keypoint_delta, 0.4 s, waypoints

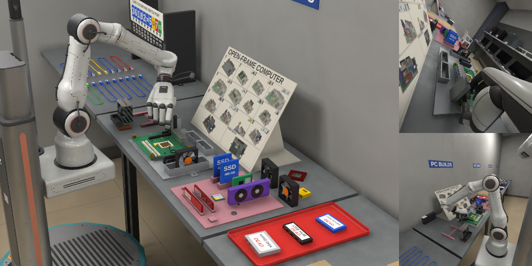R -131 1061 2307, -1 99 -17, -7 -17 -98, 0, tips 21 50 155, 27 80 156, 9 63 99, -14 59 88, -31 59 79. Base. Camera 1888, 0 42 91, 100 0 0

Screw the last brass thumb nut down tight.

R502501500501502507500499491t503495499i499506500m500500500r500500500l500500500 B500500500
